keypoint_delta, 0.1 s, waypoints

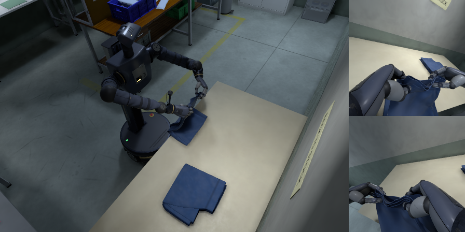R 23 1130 1004, 40 57 72, 85 7 -53, 1, tips 14 44 122, 19 60 126, 3 58 125, -12 53 122, -27 55 109. L 81 1130 1094, -48 57 -67, -84 -7 54, 0, tips 16 -44 122, 20 -60 126, 4 -58 125, -12 -53 122, -28 -54 109. Base. Camera 2147, -5 77 64, 100 7 0

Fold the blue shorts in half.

R510516493500498500500499500t505524488i500481492m501492496r500501500l500500500 L512515491496499503496501503t503475487i500520492m501508496r499500499l500499500 B499500500
